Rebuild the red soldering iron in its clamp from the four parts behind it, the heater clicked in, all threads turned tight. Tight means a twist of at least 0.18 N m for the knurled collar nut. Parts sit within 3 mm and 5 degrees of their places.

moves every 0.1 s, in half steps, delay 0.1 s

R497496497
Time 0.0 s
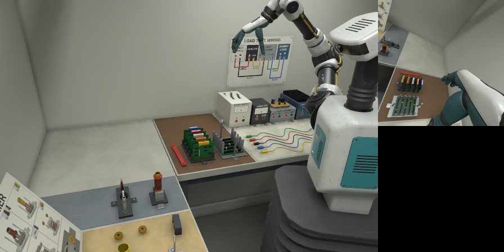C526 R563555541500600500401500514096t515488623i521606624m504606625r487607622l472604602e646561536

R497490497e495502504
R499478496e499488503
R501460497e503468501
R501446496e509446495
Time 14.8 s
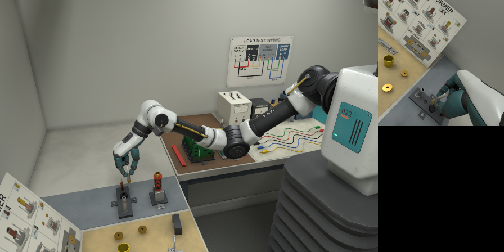C526 R453637442503600493410499456000t515537624i516557626m506544568r490541560l479540555e545621467

R597466531
R582482526
R563490517
R534496508
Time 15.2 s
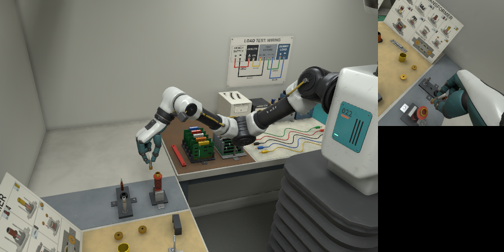C526 R471630448503600493410499456000t515537624i516557626m506544566r490541559l478541554e556621488

R513498500
hold
hold
hold
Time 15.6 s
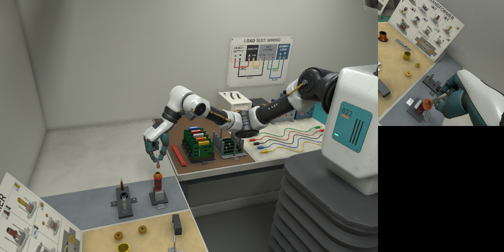C526 R475630449503600493410500456000t515537624i516557626m506544566r490541559l478541554e559618495

hold
hold
R499498498
hold
hold
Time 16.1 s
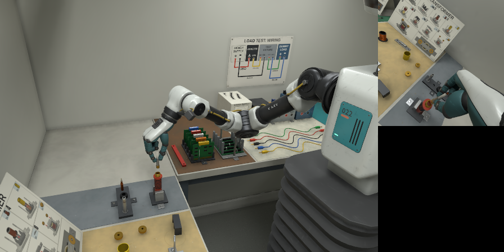C526 R475630450504600493410500456000t515537624i516557626m506544566r490541559l478541554e559618495

hold
R501504497
R502512499497500499500
R502518499
R502518499
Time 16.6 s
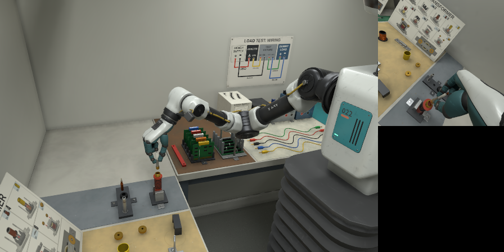C526 R475632450504600492410500456000t515537624i516557626m506544566r490541559l478541554e560619495

R501516497
R501514497
R501514497
R501512497
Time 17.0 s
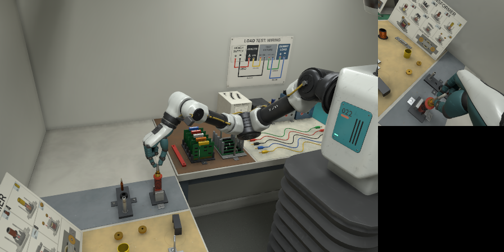C526 R475636450504600491410500456000t515537624i516557626m506544566r490541559l478541554e562621494

R501506497
hold
hold
Rt500504499i500495498
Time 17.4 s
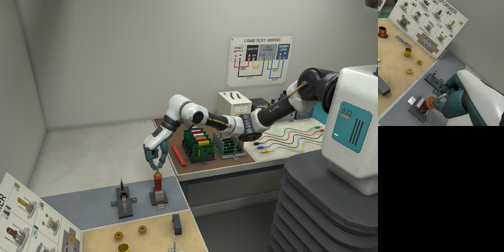C526 R475638450504600492410500456000t515537624i516557626m506544566r490541559l478541554e562621494

Rt500501500i500498500
Rt500499500i500501500
Rt500497500i500503500
Rt500495500i500505500
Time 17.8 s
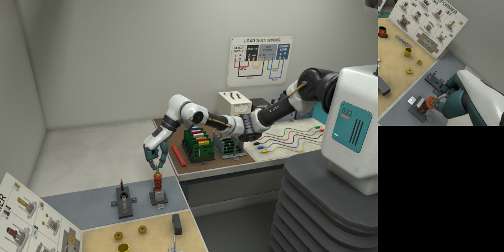C526 R475638450504600492410500456001t515535624i516558626m506544566r490541559l478541554e562621494

Rt500493500i499508500m500500502r500500502l500500502
Rt500495500i499506500m500501504r500499505
Rl501498503
Ri499500500m500501503r500499504l501498503
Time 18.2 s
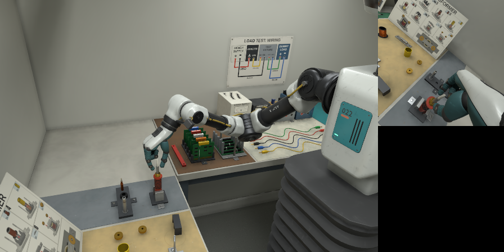C526 R475638450504600491410500456011t515529624i515565626m506544570r490540563l478541556e562621494

Ri500499500m500500502l501499503
R501494497m500500502r500500502
R501488497m500500502
R504476499l500500501
R506450500499500503500m500500502
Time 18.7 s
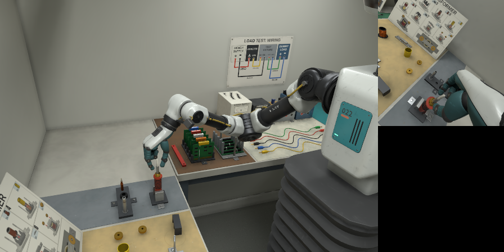C526 R475637450504600492410500456011t515529624i515565626m506545572r490540566l479539559e562621494

R509432503497500505500m500499501
R520450508495502510500m500499501
R528480510492502513500m500499501
R525502504493500511500
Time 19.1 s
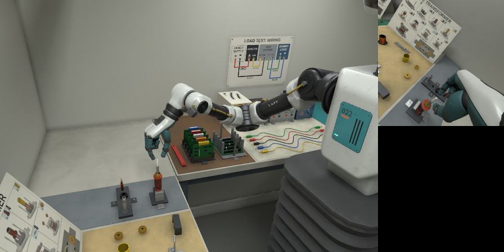C526 R476627451500599490410496456010t515529624i515565626m506544574r490540566l478539559e562612503

R510510499
R501516496
R498518494
R499522496
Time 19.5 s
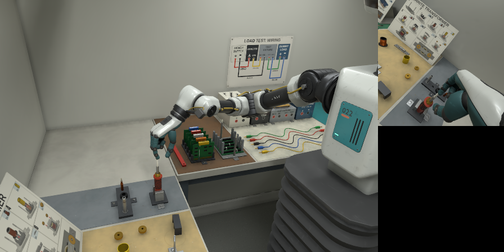C526 R479628451494599486411489456010t515529624i515564625m506543574r490540566l478539559e568605512

R500528500i499501500
R502528499
Ri499504501
Ri499504501
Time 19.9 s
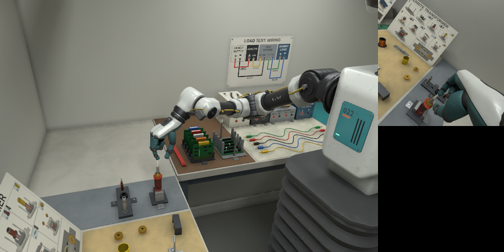C526 R479629451492599486411487456009t515529624i515562624m507543574r490540566l478539559e568606512

hold
R502524499i499505502
R502508499i499506502
R496492501
R462488506502500493500t500505499i500499500m500500499r500500499l501500499
